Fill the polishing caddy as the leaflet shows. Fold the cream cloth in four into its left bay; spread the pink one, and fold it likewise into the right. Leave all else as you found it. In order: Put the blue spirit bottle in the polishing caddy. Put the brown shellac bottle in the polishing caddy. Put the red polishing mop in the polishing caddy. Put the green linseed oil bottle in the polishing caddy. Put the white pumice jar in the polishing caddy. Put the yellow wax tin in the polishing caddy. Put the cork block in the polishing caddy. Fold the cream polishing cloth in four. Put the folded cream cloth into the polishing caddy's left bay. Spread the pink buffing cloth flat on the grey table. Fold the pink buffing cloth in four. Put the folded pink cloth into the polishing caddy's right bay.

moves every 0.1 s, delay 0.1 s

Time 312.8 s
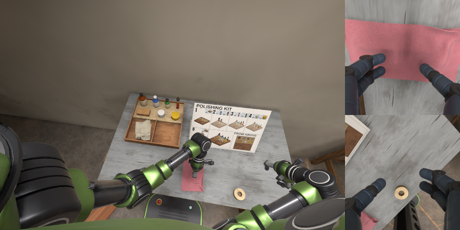C558 R616688283517598508561496421053t500464646i512535647m488535647e542654227 L530727302502600507486507401054t500536645i512465647m488465646e464652265

hold
hold
R498499499
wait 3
L492510501497498501500
L487520502494495501500
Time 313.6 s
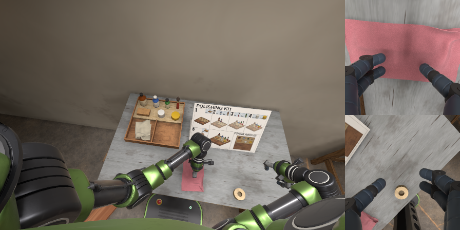C558 R615688283517598508561496421053t500464646i512535647m488535647e542654227 L530727302501600506486507401054t500536645i512465647m488465646e464652265

L487527502494495501500
L491526500
L495521499498499500500
L498514499
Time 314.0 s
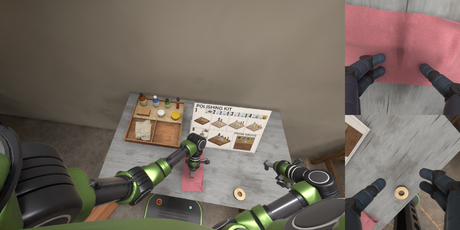C558 R615688283517598508561496421053t500464646i512535647m488535647e542654227 L526736302500600500491500400054t500536645i512465647m488465646e465651267

L499507499
hold
hold
hold
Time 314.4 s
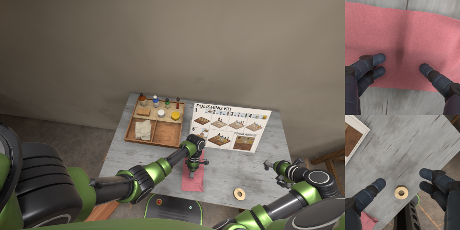C558 R615688283517598508561496421053t500464646i512535647m488535647e542654227 L526738303500600500491500400054t500536645i512465647m488465646e466651268

Lt500495500i500505500m500505500
hold
hold
Lt500495500i500505500m500505500
Lt500495500i500505500
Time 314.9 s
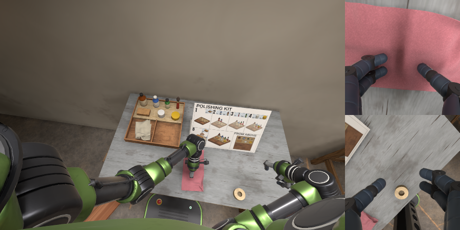C558 R616688283517598508561496421053t500464646i512535647m488535647e542654227 L526738303500600500491500400046t500532645i512469647m488469646e466651268

Lt500495500i500505500m500505500
Lt500495500i500505500m500504500
Lt500495500i500505500m500504500
Lt500495500i500505500m500504500
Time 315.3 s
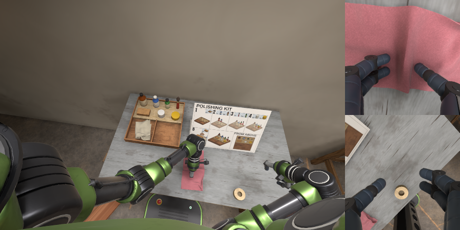C558 R615688283517598508561496421053t500464646i512535647m488535647e542654227 L526738303500600500491500400035t500526645i512474647m488474646e466651268

Lt500495500i500505500m500504500
Lt500495500i500505500m500504500
Lt500495500i500505500m500504500
Lt500495500i500505500m500504500
